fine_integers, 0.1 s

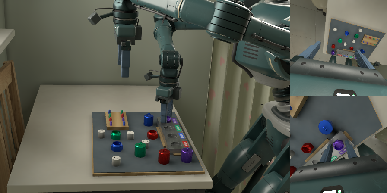R 346 -93 46, -1 -1 -100, -51 -86 1, 40. L 525 153 298, 0 0 -100, 0 -100 0, 110. Base. Camera 625 1305 622, -13 -93 -33, -99 12 5
34601,-9320,4581,30243,-8226,-96,4042,52483,15316,29782,-31416,-26,-26,11000,0,0,0

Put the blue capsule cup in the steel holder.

34763,-9438,6181,30245,-8226,-96,4641,52513,14676,27382,-31415,-15,-14,7000,-26,-3,1
